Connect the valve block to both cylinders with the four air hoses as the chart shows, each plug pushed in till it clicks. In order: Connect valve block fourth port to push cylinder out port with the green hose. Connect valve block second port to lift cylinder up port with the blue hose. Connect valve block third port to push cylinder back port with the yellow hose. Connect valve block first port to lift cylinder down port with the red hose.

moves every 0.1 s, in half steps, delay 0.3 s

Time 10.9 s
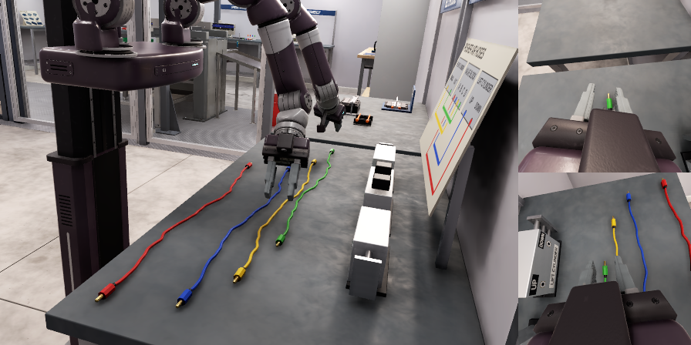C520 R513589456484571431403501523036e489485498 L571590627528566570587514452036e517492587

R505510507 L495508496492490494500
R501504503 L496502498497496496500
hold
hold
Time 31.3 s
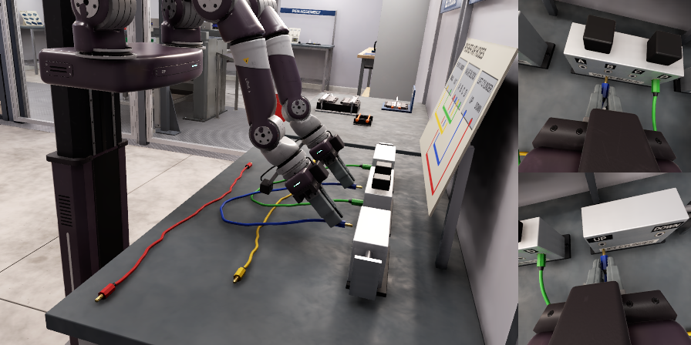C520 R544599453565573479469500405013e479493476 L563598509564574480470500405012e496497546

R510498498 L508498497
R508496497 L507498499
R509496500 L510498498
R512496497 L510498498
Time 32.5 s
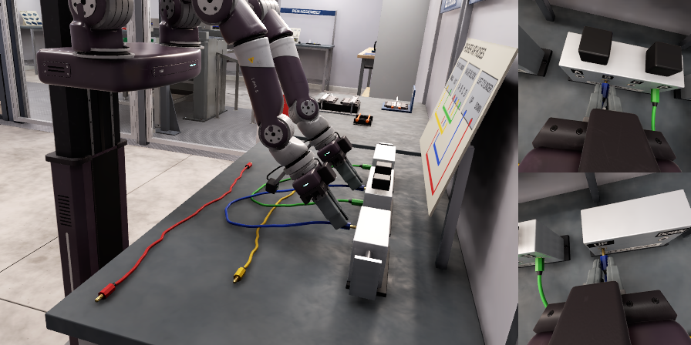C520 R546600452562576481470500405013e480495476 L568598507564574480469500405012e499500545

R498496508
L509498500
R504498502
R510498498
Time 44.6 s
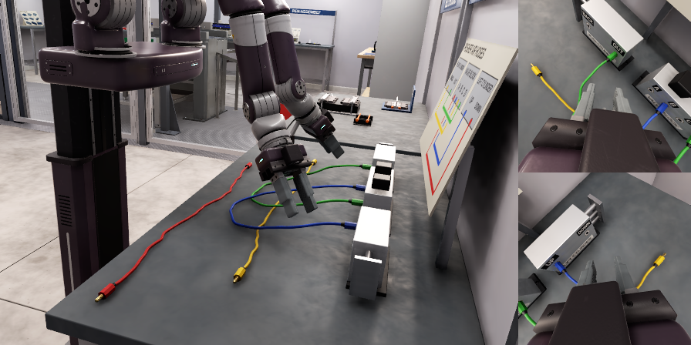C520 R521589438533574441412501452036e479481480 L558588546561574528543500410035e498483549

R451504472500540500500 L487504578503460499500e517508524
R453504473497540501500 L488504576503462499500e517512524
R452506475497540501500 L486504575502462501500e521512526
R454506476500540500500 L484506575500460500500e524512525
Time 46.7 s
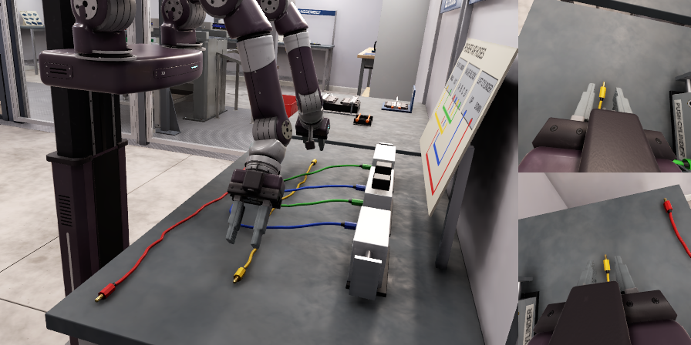C520 R495600422479573435405500531036e483495471 L552599588523573564594500467035e510496563

R498520499 L499520502
R497512501 L497512501
R497506501 L497508501
R497506501 L499506502
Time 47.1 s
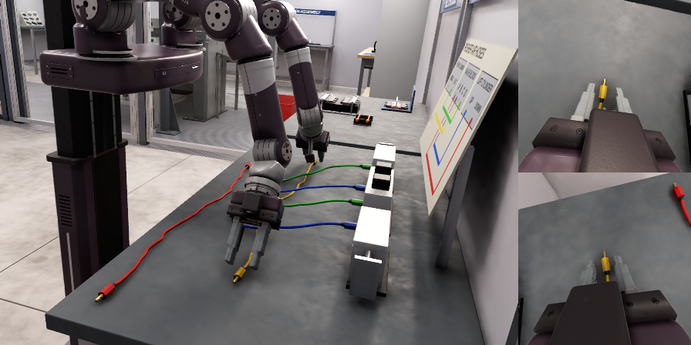C520 R495609421478573435405500532036e483502471 L552607589522573564594500467035e511502563

R500504500 L499504502
R499502502500502500500
R499500502 L497500501
hold
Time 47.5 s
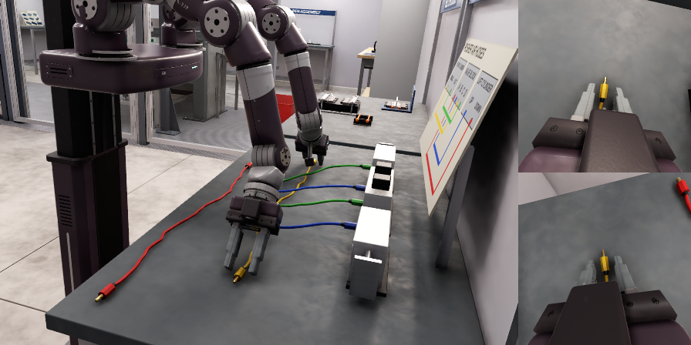C520 R495611421478573435405500532036e483504471 L552610589523573564594500466035e511505563

hold
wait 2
L498500499
hold
hold
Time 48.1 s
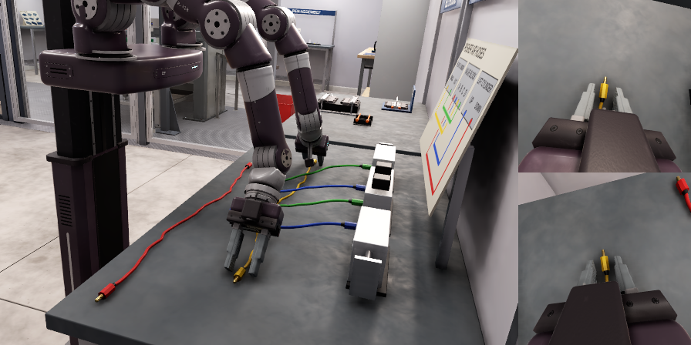C520 R495611421477573435406500533036e483505471 L552610589523573564594500467035e511505563

R499500502501498498464 L497498501500500500464
hold
hold
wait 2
R499498502
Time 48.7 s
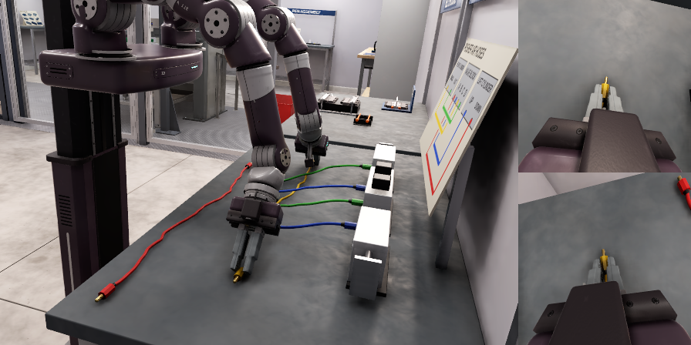C520 R495611421478573435405500532013e483504471 L552610589523573564594500467013e511505563

R502488505500496500500 L500488500501504498500
R506474510500490500500 L503472499501510498500
R515450520500480500500 L508448497500520500500
R524434534500472500500 L514432498502526501500
R536434546500466500500 L521434497503532499500
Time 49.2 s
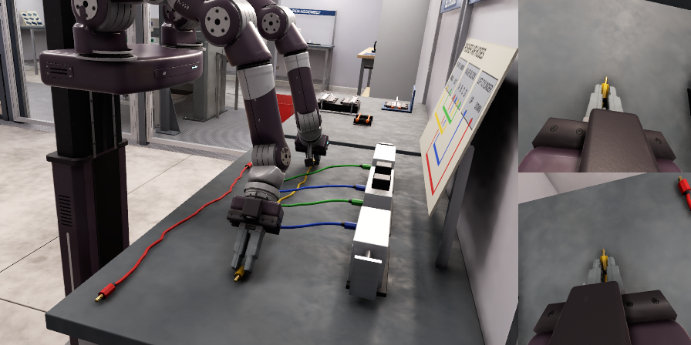C520 R496610422479573435405500530013e483504471 L552609589524573564594500465012e511504563

R545446555500464500500 L526446497504536497500
R554462559500462500500 L530462492503538499500
R558474563500462500500 L534472490501538498500
R561480567500462500500 L534480490501538498500
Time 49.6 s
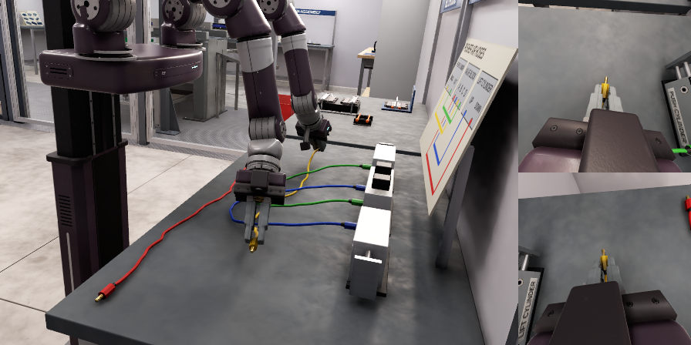C520 R503597430496573432400500506013e483489479 L557595588540572557582500443012e508490565

R560486569500460500500 L534486490501538498500
R561488571500460500500 L534490490501538498500
R560492573500460500500 L532492489501538498500
R560494573501460498500 L530492488499538497500
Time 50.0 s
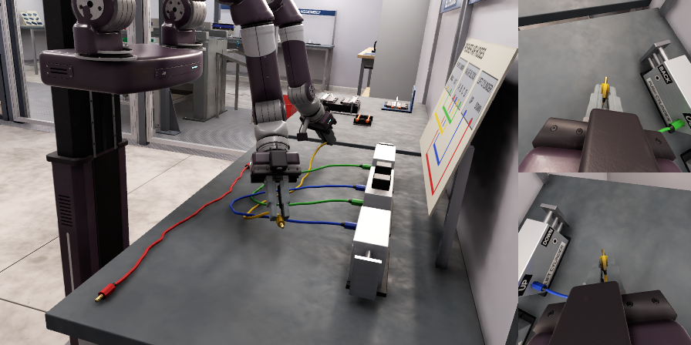C520 R516592444515573433402500478013e484484488 L564591586554571545564500423012e507486568

R558496574501460498500 L528494487499538497500
R554496577501460498500 L525496490499538497500
R551498580500460500500 L523498489499538497500
R550500581500460500500 L518500491498538499500
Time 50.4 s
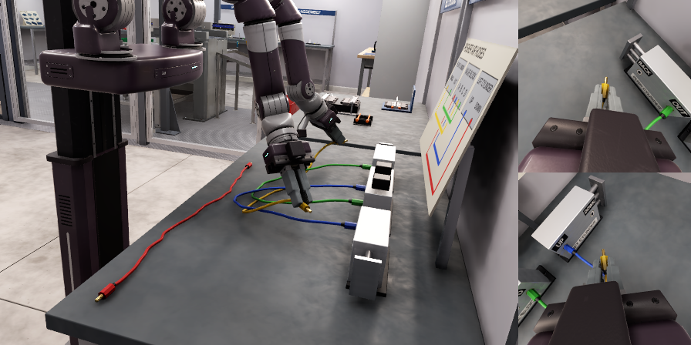C520 R529591459533573440413500451013e485484497 L571590584565570529541500409012e506486574

R548500581503460499500 L518500491498538499500
R545502581503460499500 L518502491499540497500
R543504581500460500500 L514504489500540500500
R545508577500462500500 L513508491499538502500
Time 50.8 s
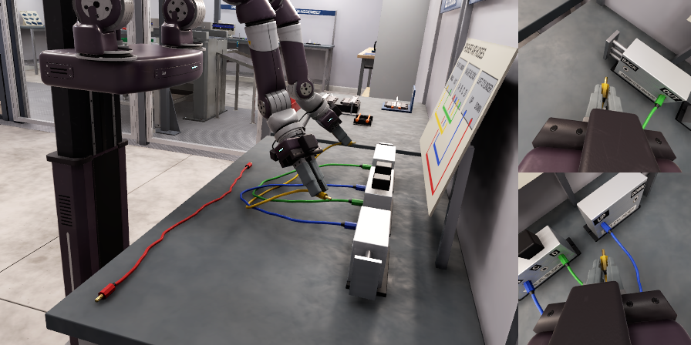C520 R538592474547573449427499431013e485484502 L575590582571569513518500402012e505486579

R546512571503462499500 L516512490499538502500
R547520554503462499500 L522520486498536504500
R544526534503466499500 L527526484499532506500
R534526512501476498500 L524526487501522507500
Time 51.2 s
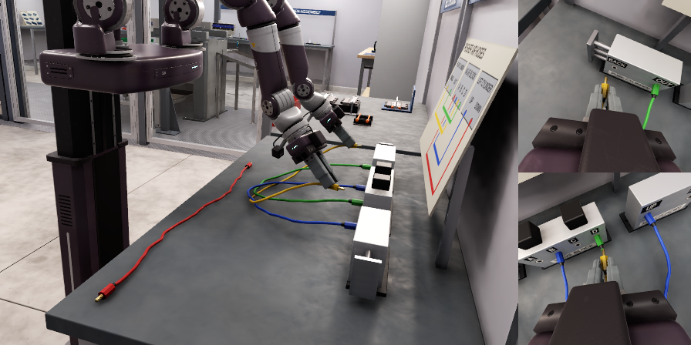C520 R548593490559573464449499414013e485486508 L579592580572570493490500400012e505489585

R522518500501486498500 L515518492502512505500
R509508495 L506508496501506503500
R500500496 L501500498
R497498496500500500500 L498496499500500500500
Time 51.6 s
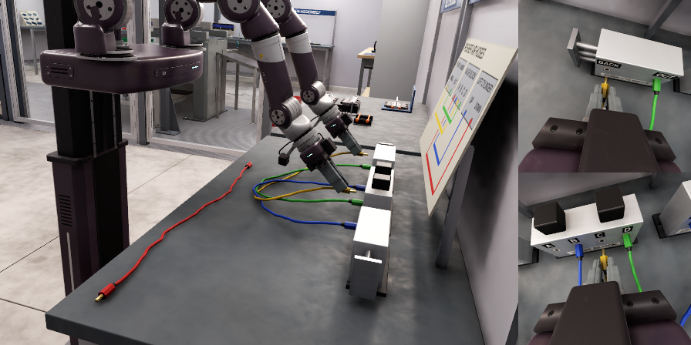C520 R556599497565573478468500405013e486493508 L584597578566573480471500404012e510494590

hold
hold
hold
hold
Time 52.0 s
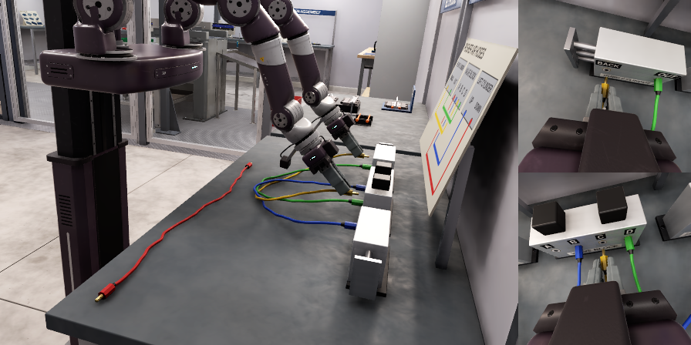C520 R557599496565573479469500405013e486495507 L585598577565573479469500405012e512495590

R495498497
L496496498
hold
R497498496
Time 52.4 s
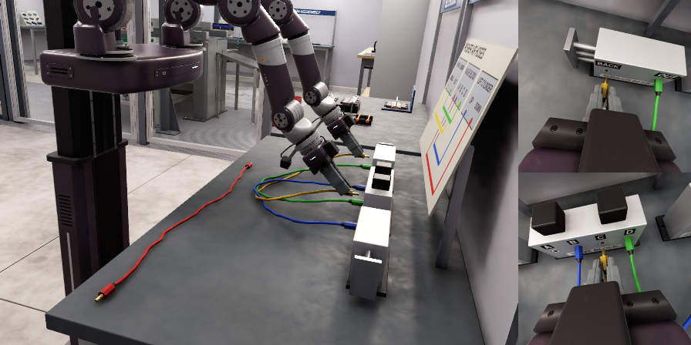C520 R557599496565573479469500405013e486495506 L585598577565573479469500405012e512495590

hold
hold
R508498497502500501500 L506498496
R517500493501498503500 L515498496
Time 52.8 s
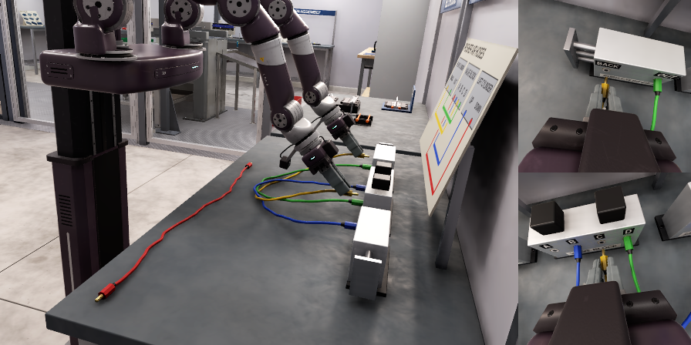C520 R557599496565573479469500405013e486495506 L585598577565573479469500405012e512495590

R517500493 L515498496
R512498494 L512498497
R506496496 L506498496
R506496496 L507496495
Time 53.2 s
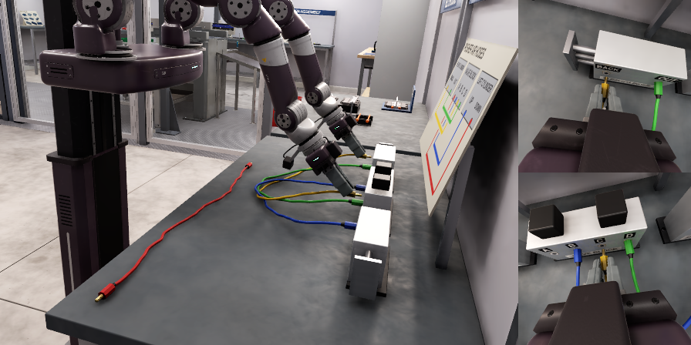C520 R560600495564574480470500405013e487496505 L588598577565573479469500405012e513496590

R512496494 L510496494
R516496494 L512498494
R521496492 L514498493
R525496490 L517498493499500497500
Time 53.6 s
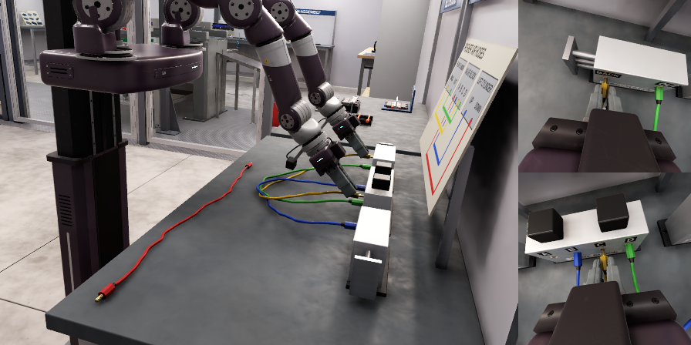C520 R560600494563575480470500405013e488496505 L589598576565573479470500405012e514497589

hold
L512498493
hold
hold
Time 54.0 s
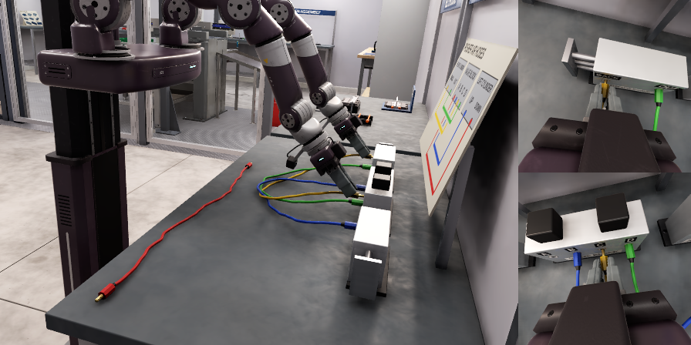C520 R560600494562576480470500405013e489497504 L591598576565573479470499405012e514498589

R512494497
R500496504
R497496505
R496500503
R503498499
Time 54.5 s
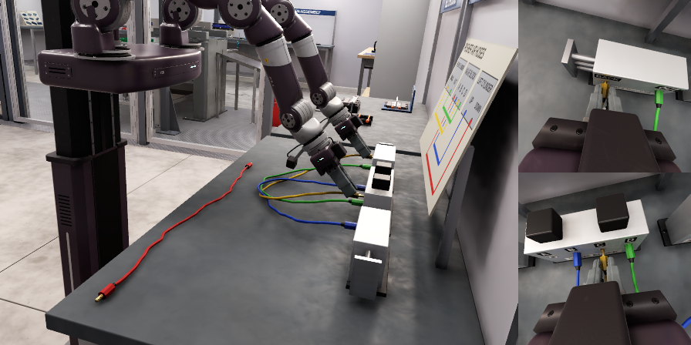C520 R560600494563575480470500405013e488497504 L591598576565573479470499405012e514498589

R507500495
R507500495
hold
R507498495
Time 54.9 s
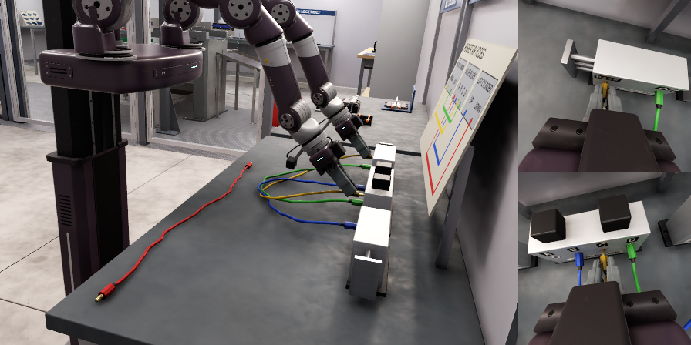C520 R561599495564574480470500405013e488497505 L591598576564574479470499405012e515498589

hold
hold
R501498494
R495498491
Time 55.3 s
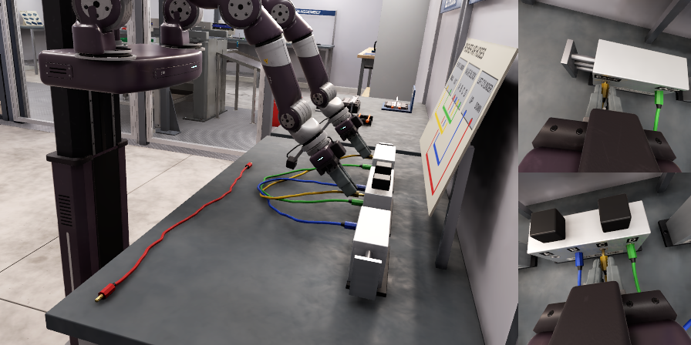C520 R561599495564574480470500404013e488497505 L591598576565573479470499405012e514498589

R493500492
hold
R504498497
R509498495
R507498495
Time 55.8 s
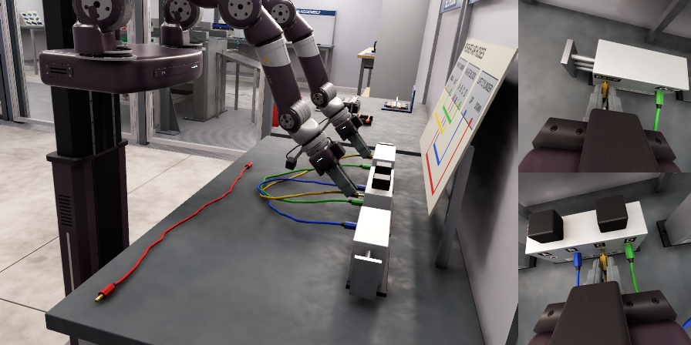C520 R560600494564574480470500405013e488496505 L591598576565574479470499405012e514498589

hold
hold
hold
hold
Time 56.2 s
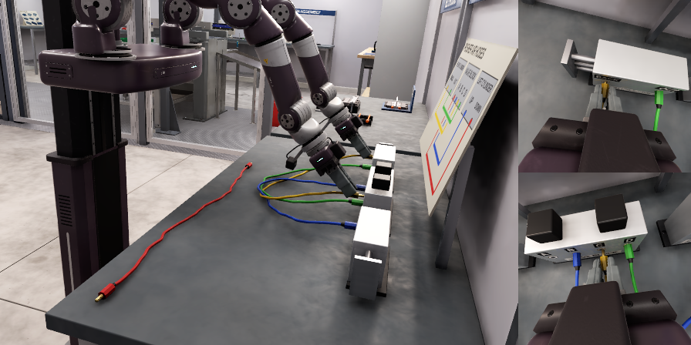C520 R560600494564574480470500405013e488497504 L591598576565574479470499405012e515498589

R503496499
R498494504
R497494505
hold
R504498497
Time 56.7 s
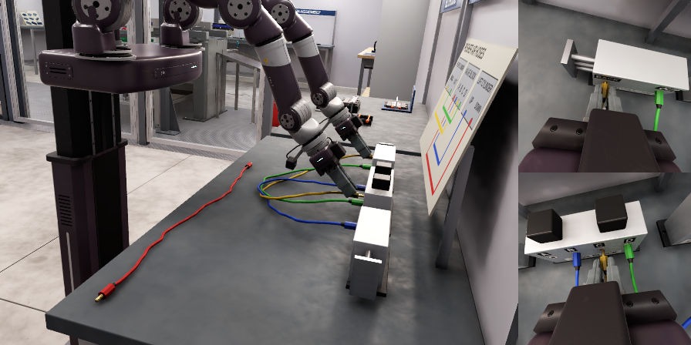C520 R560599494564574480470500405013e488496505 L591598576565573479470499405012e514498589

R509498495
hold
R506498496
hold
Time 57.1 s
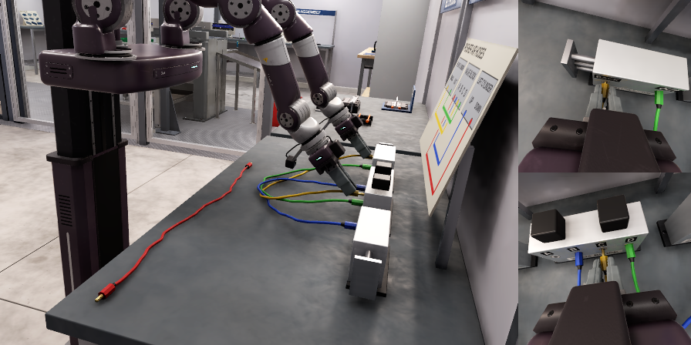C520 R561599495564574480470500405013e488496505 L591598576565574479470499405012e514498589

hold
hold
R502502496
R495506496
hold
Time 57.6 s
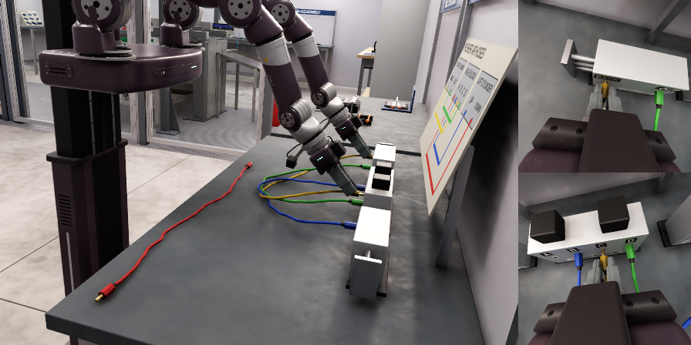C520 R561599495564574480470500405013e488496505 L591598576565574479470499405012e514498589

hold
R504498497
R506500496
R506500496
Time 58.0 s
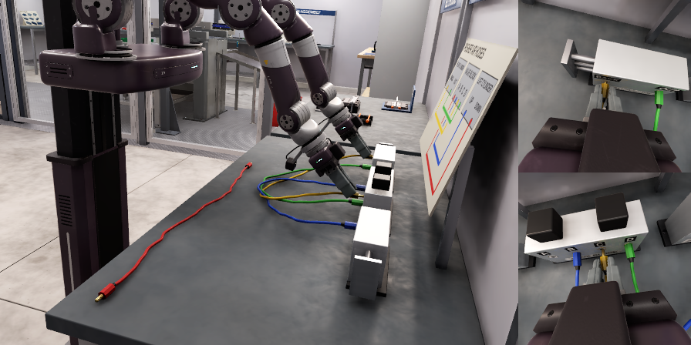C520 R560600494564574480470500405013e488497505 L591598576565574479470499405012e514498589

hold
hold
hold
hold
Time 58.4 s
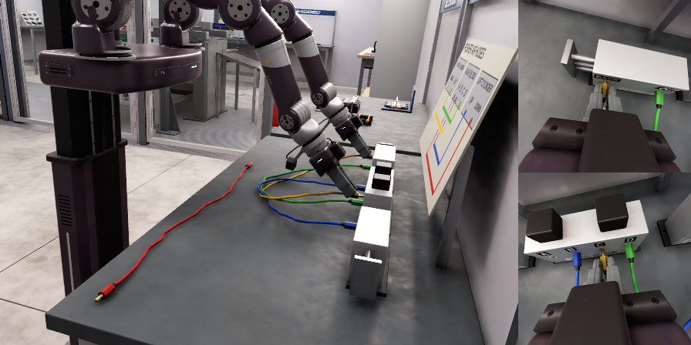C520 R560600494564574480470500405013e488497505 L591598576565573479470499405012e515498589

R502494496
R496492498
R496492500
R498496499
R504498497
R509500495
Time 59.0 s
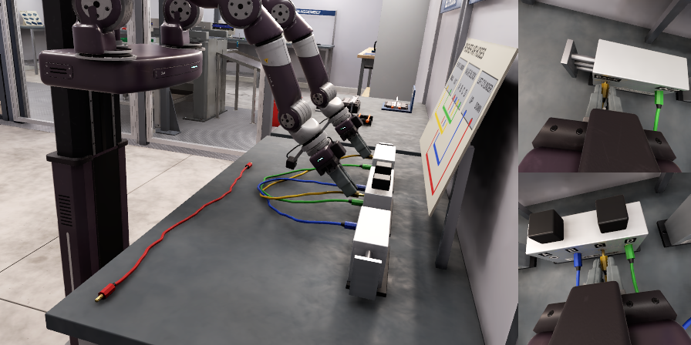C520 R560599494564574480470500405013e488496505 L591598576565574479470499405012e514498589

hold
hold
hold
hold
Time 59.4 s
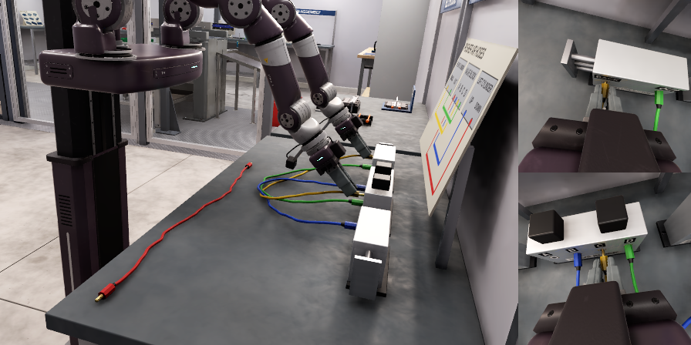C520 R560599494564574480470500405013e488496505 L591598576564574479470499405012e515498589

hold
R503502499
R498504504
R498506504
hold
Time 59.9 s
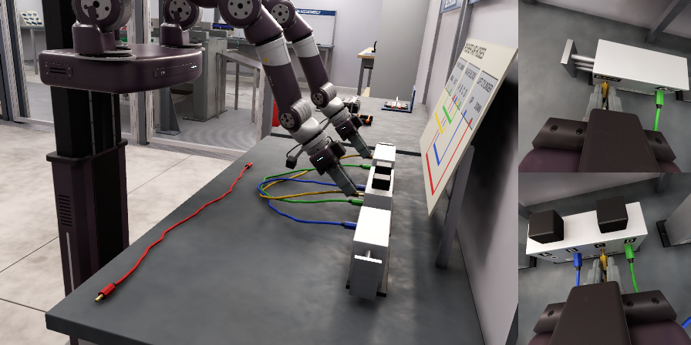C520 R560599494564574480470500405013e488496505 L591598576565574479470499405012e514498589

R502500496
R507498495
hold
hold
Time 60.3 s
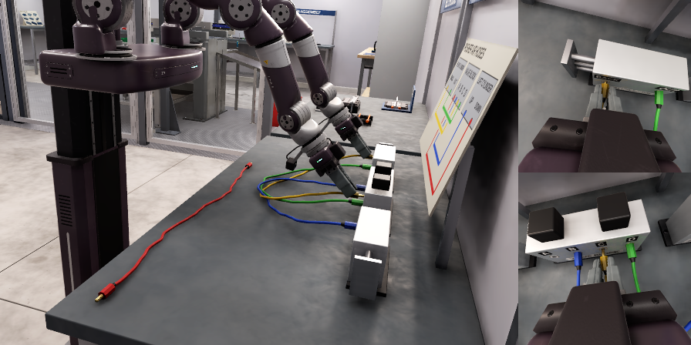C520 R561600495564574480470500405013e488497505 L591598576564574479470499405012e514498589

hold
hold
hold
R502496496
